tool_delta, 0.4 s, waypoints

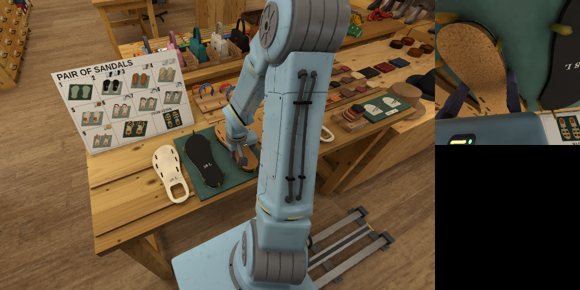R 60 604 459, -1 100 0, -92 0 -40, 67. Base. Camera 625, 0 77 64, 100 0 0

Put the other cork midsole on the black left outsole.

R500502497500501500505
